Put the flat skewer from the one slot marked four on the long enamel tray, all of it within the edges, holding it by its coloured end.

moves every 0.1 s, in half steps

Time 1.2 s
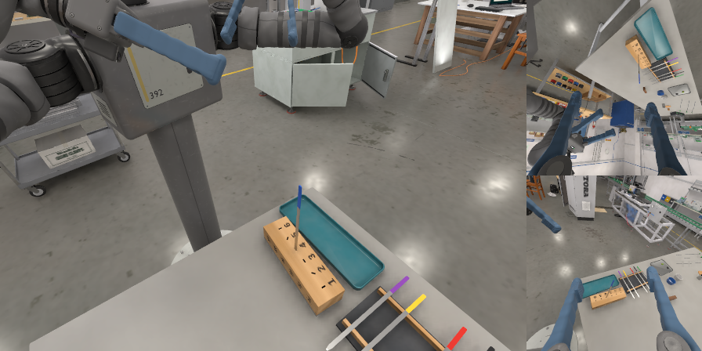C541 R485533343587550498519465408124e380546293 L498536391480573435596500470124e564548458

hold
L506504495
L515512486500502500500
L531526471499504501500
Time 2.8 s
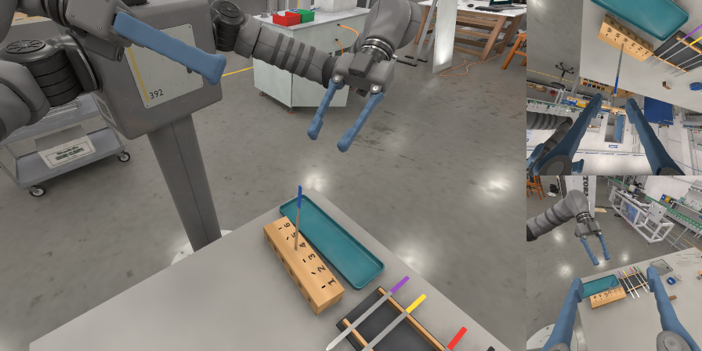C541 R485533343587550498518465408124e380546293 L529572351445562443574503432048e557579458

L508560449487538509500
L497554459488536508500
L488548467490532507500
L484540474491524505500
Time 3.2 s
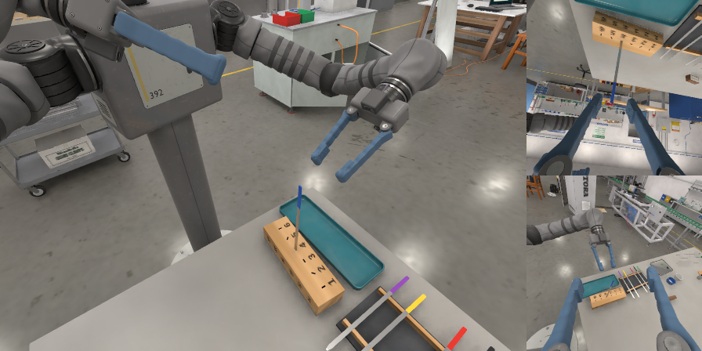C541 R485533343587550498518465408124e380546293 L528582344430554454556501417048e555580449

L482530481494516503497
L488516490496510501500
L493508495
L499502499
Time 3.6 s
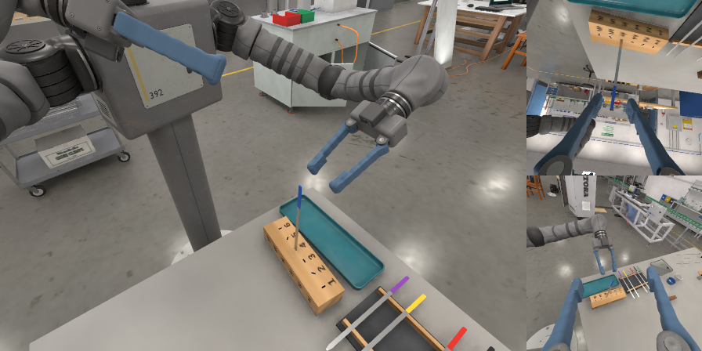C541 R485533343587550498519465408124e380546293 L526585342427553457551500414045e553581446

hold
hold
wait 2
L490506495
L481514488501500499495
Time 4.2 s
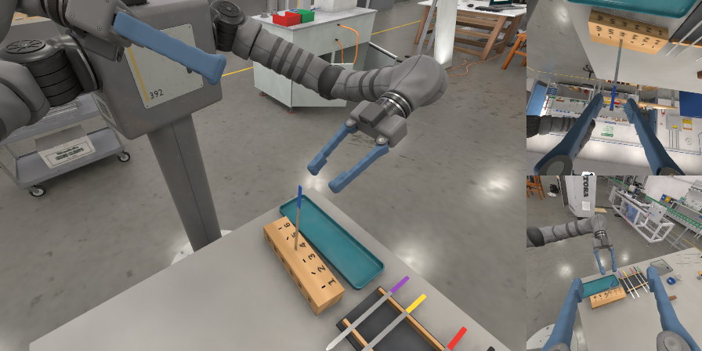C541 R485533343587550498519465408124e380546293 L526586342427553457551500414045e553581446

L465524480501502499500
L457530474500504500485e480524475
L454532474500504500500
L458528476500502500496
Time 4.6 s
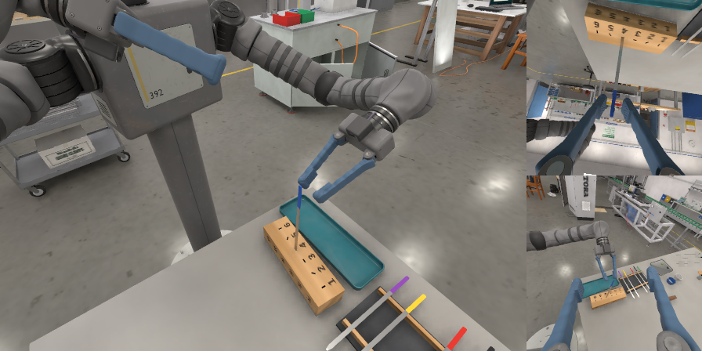C541 R485533343587550498519465408124e380546293 L519591338426553458549500413030e550585442

L470520482
L479514489
L490508495
L496504498
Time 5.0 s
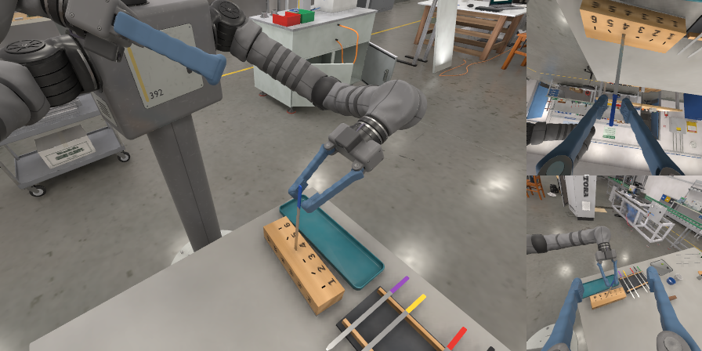C541 R485533343587550498519465408124e380546293 L514594335426553459549500413026e548587440

hold
L500500500500500500474
L500500500
hold
hold
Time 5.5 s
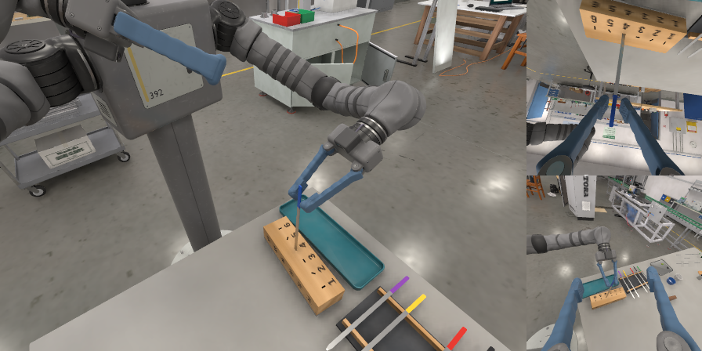C541 R485533343587550498519465408124e380546293 L514594335426553458549500413013e548587440

hold
hold
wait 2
L500490500
L500476500
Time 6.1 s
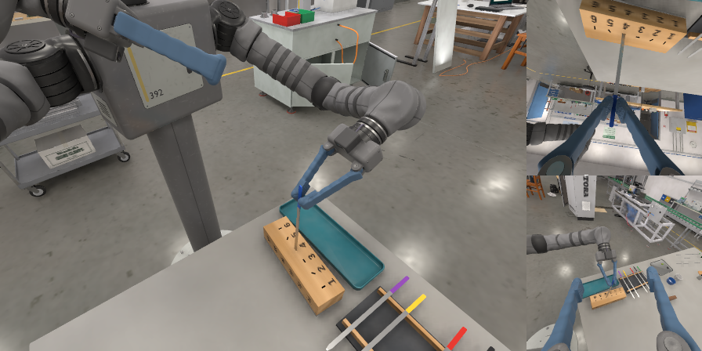C541 R485533343587550498519465408124e380546293 L514593335426553458549500413006e548587440

L500454500
L500436500
L500430500
L500438500
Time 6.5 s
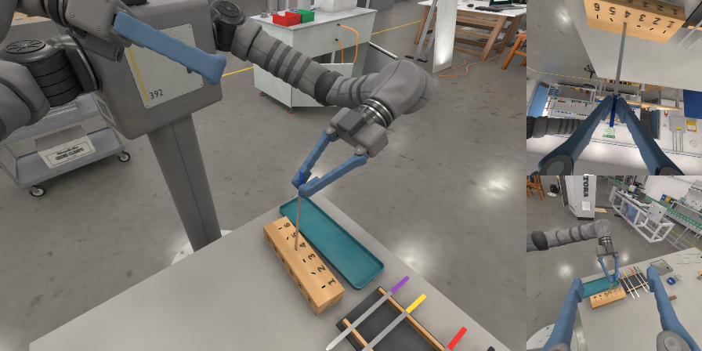C541 R485533343587550498519465408124e380546293 L514583335426553458549500413006e550582438

L500460500
L500480500
hold
hold
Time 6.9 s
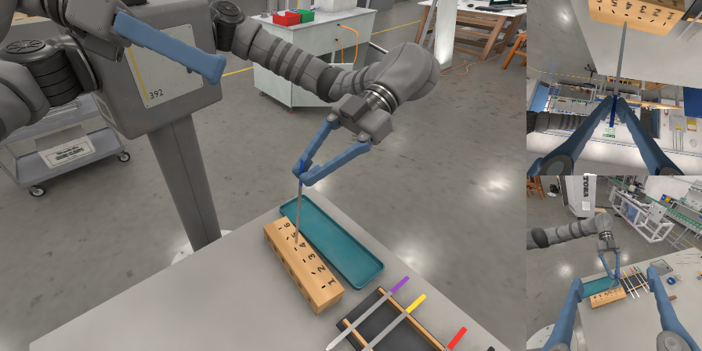C541 R485533343587550498519465408124e380546293 L514578335426553458549500413006e551579437

hold
L503498503496504496500
L504494507491508487500e504492502
L506494519483514475500e511484512
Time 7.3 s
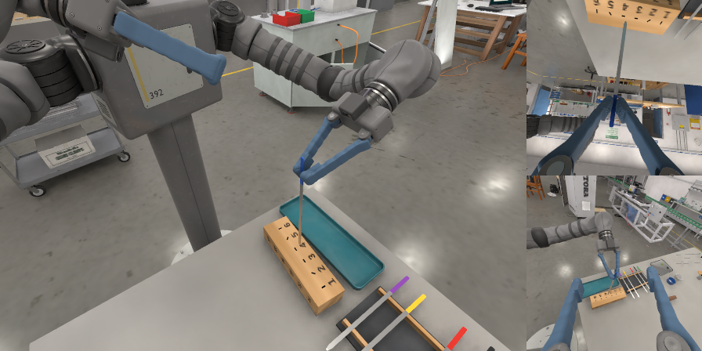C541 R485533343587550498519465408124e380546293 L515578336428555459546494412006e551579437

L510496529476520465500e518480522
L514506539470524456500
L515518546469528452500
L518532552469528452500
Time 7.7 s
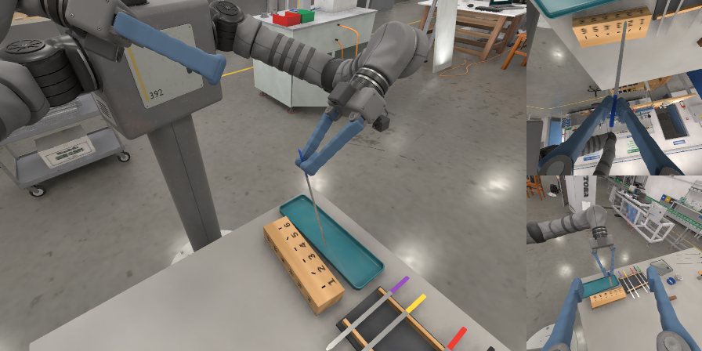C541 R485533343587550498519465408124e380546293 L517579343438566457527467410006e555575443

L520546557468528454500
L522562559468528454500
L522576559466528452500
L520588557466528452500e499532596
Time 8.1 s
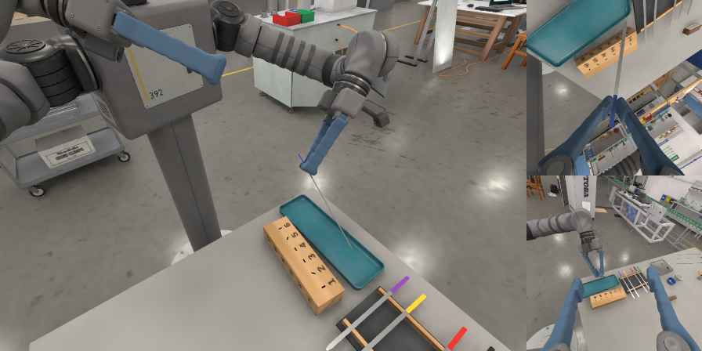C541 R485533343587550498519465408124e380546293 L521591354452573452498444417006e558577459

L520600557468528454500e491538602
L519610553471528454500e483538603
L519614547471526454500
L514608539473524459500
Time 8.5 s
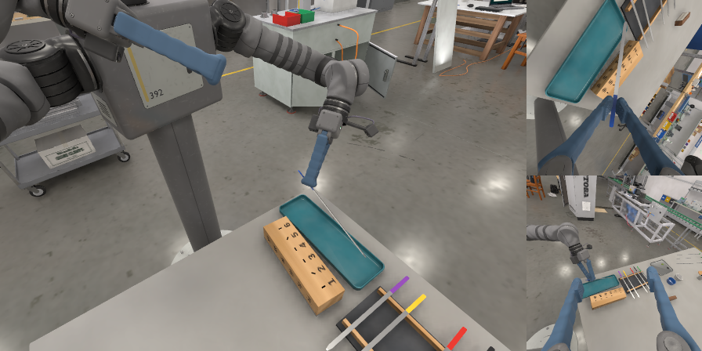C541 R485533343587550498519465408124e380546293 L525611363465575444466435432006e555584477

L510598532476520465500
L506580521483516472500
L505564514485512478500
L505546509489508485500
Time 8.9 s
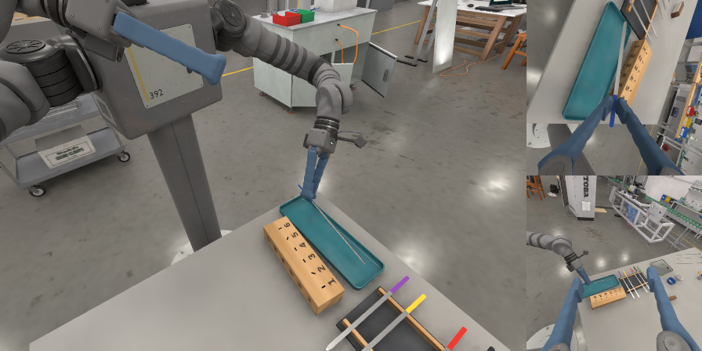C541 R485533343587550498519465408124e380546293 L526625367472574439449434444006e551588489

L503530506493504490500
L503514503
hold
L500502500
hold
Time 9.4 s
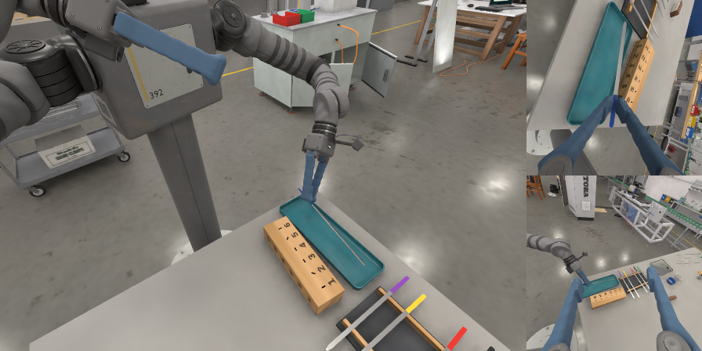C541 R485533343587550498519465408124e380546293 L526628368473574438446435446006e550589491

hold
L500512500500502494500
L499526501501504486500
L499542501504504477500
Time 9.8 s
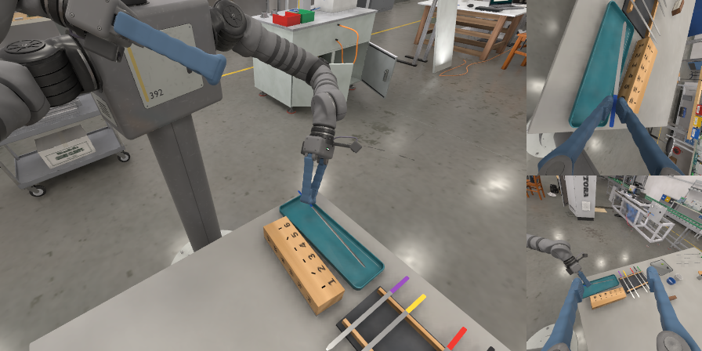C541 R485533343587550498519465408124e380546293 L526631368476575439442438447006e550589491

L497550503507506469500
L497546503510506464500
L497540503511506462500
L500530503513506461500e503508462
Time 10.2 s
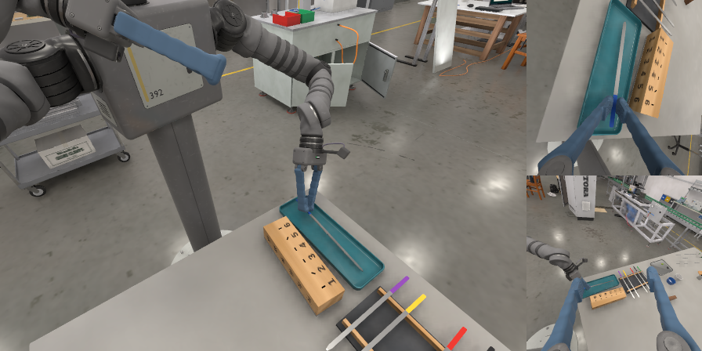C541 R485533343587550498519465408124e380546293 L526640368492582444428456446006e550591487

L500526503514504462500
L501518501514504468500
L497512497512502475500e517480454
L496506496508504479500e542432445
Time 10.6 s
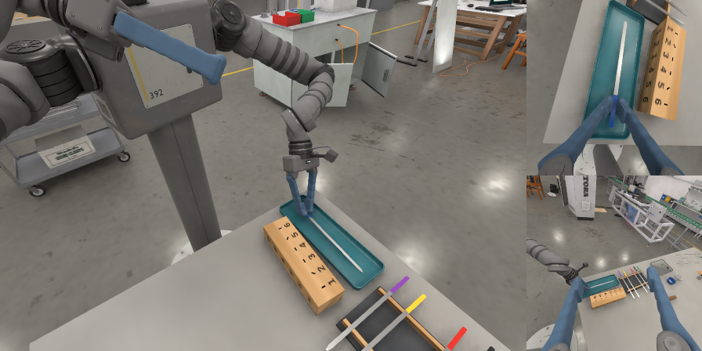C541 R485533343587550498519465408124e380546293 L525643368507586450420475445006e551591479

L496506498509502481500e559384431
L500508503508502482500e561354416
L504508504509502483500e546352408
L505506506509500486500e527380420
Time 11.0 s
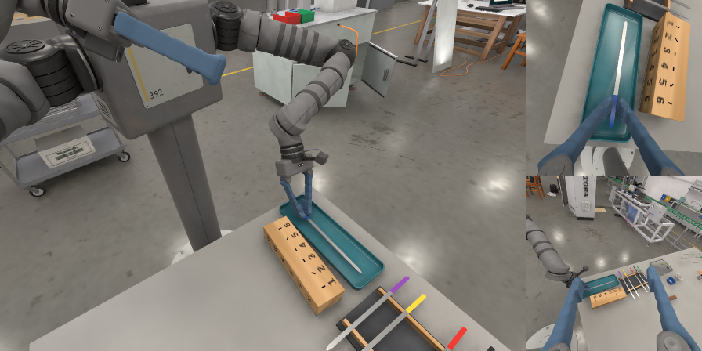C541 R485533343587550498519465408124e380546293 L525644368517587453417487446006e561568465

L507504507509500492500e512416442
Le504456469
hold
hold
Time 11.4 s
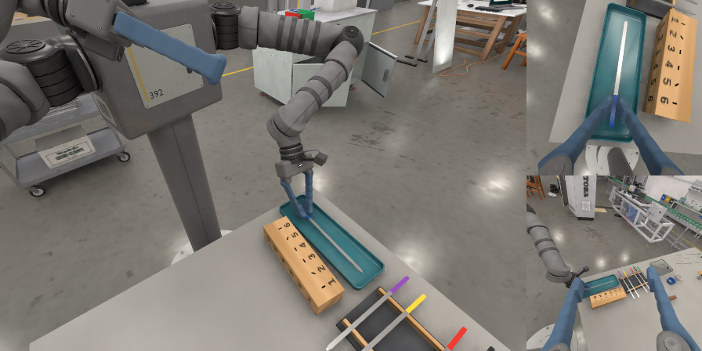C541 R485533343587550498519465408124e380546293 L526644368519588456417491445006e563557457

hold
L500498500500500500515
L500496500
hold
L500496500500500500516
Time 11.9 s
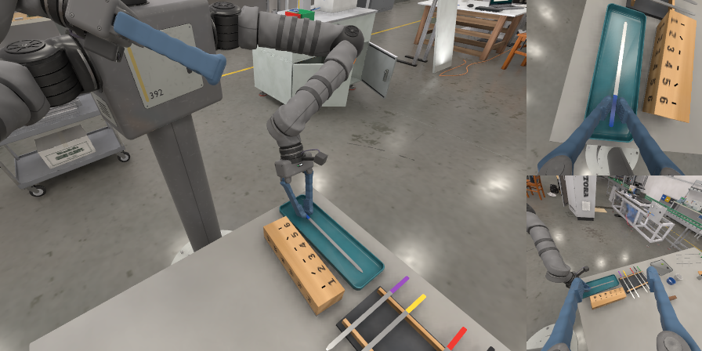C541 R485533343587550498519465408124e380546293 L526644368519588456417491445018e563557457

L499490501
L497478503500500500507
L497458506
L495438510500500500513
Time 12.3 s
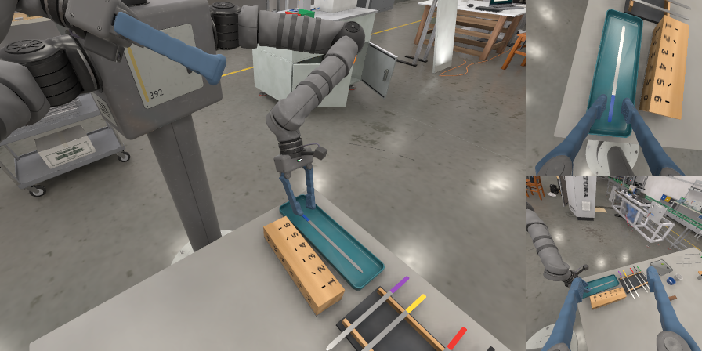C541 R485533343587550498519465408124e380546293 L525639369519588456417491445035e563555458

L494422517
L491410519500500500509
L489408524
L489414524
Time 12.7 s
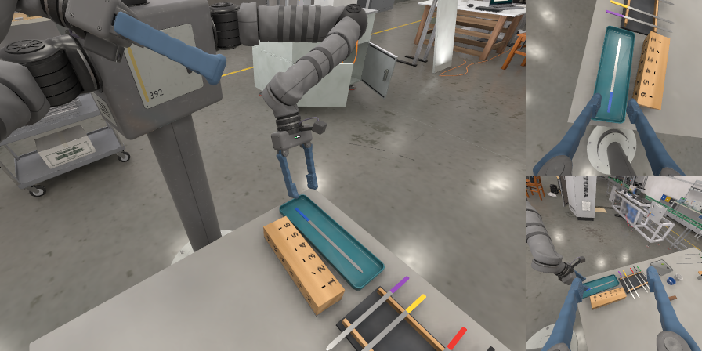C541 R485533343587550498519465408124e380546293 L524622373519587455417490445052e564545462

L491432522
L494454517
L495476510
hold
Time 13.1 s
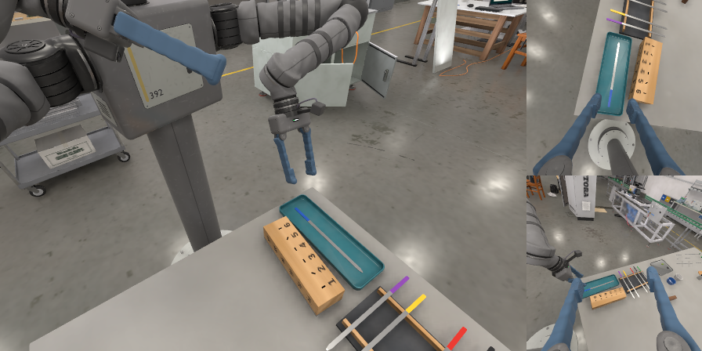C541 R485533343587550498519465408124e380546293 L523614376519588456417491445052e564539465

hold
hold
hold
hold
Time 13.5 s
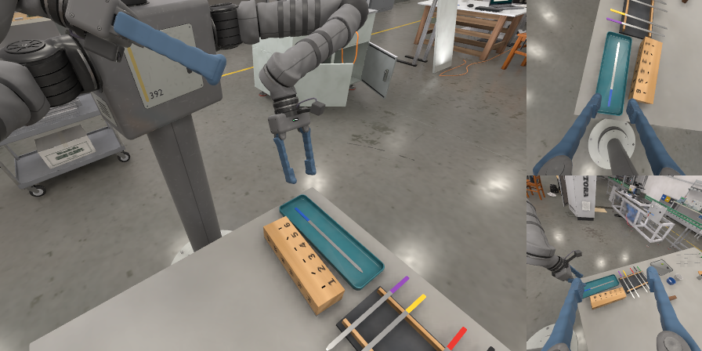C541 R485533343587550498519465408124e380546293 L522614376519588456417491445052e564539465

hold
hold
hold
hold
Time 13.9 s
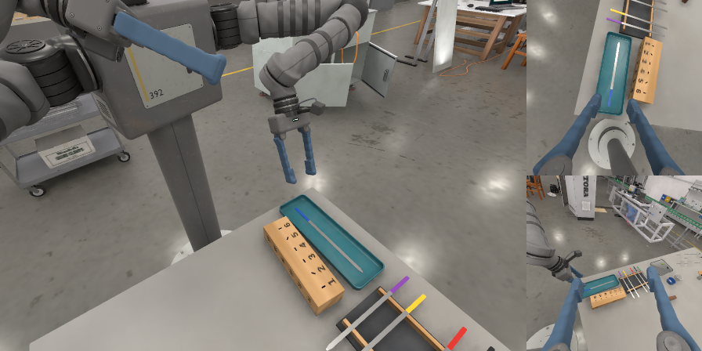C541 R485533343587550498519465408124e380546293 L522615376519588456417491445052e564539465

done
